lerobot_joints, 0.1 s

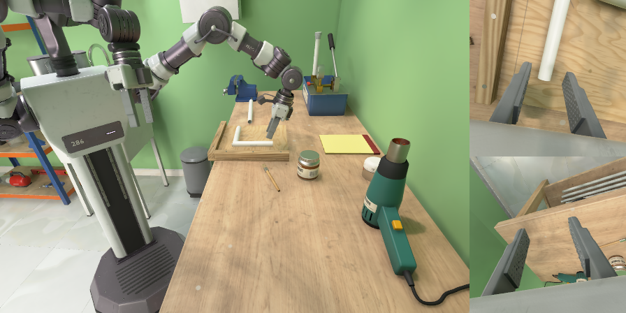R joints 150 -11 -103 91 -72 45 153, 408 96 254, 25 -10 -96, -59 77 -23, 56. L joints -44 146 -36 78 11 69 -173, 402 547 60, -24 -25 -94, -71 70 -1, 44. Torso joints 642. Camera 1027 -64 495, -70 49 -52, 61 79 -7
{"right_j1.pos": 149.8, "right_j2.pos": -11.3, "right_j3.pos": -102.9, "right_j4.pos": 91.5, "right_j5.pos": -72.0, "right_j6.pos": 44.6, "right_j7.pos": 153.3, "right_grip.pos": 53, "left_j1.pos": -44.2, "left_j2.pos": 146.2, "left_j3.pos": -35.6, "left_j4.pos": 77.8, "left_j5.pos": 11.4, "left_j6.pos": 68.6, "left_j7.pos": -173.0, "left_grip.pos": 42, "t1.pos": 642.0}

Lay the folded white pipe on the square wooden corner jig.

{"right_j1.pos": 149.8, "right_j2.pos": -11.4, "right_j3.pos": -103.0, "right_j4.pos": 91.3, "right_j5.pos": -72.0, "right_j6.pos": 44.6, "right_j7.pos": 153.2, "right_grip.pos": 53, "left_j1.pos": -41.5, "left_j2.pos": 146.7, "left_j3.pos": -36.4, "left_j4.pos": 73.3, "left_j5.pos": 11.6, "left_j6.pos": 75.6, "left_j7.pos": -172.2, "left_grip.pos": 57, "t1.pos": 642.0}
